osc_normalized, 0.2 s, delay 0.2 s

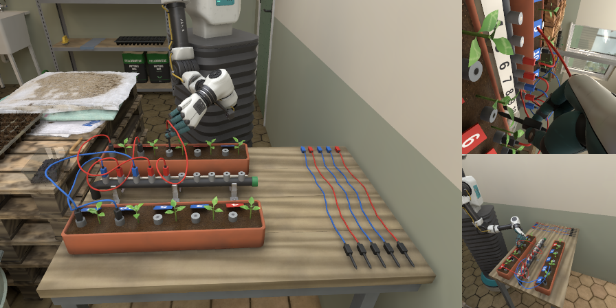R 399 -425 140, -43 -72 -55, 85 -53 3, 0, tips 17 36 124, 16 57 126, 7 45 63, -10 43 56, -22 42 51. Base. Camera 1177 -743 586, -69 49 -53, 57 82 1

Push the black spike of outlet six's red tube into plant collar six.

[-0.001, -0.006, -0.007, -0.004, 0.070, 0.000, 1.00, 0.000, 0.000, 0.000, 0.000, 0.000, 0.000, 0.000, 0.000, 0.000, 0.000, 0.000, 0.000, 0.000, 0.000, 0.000, 0.000, 0.000, 0.000]
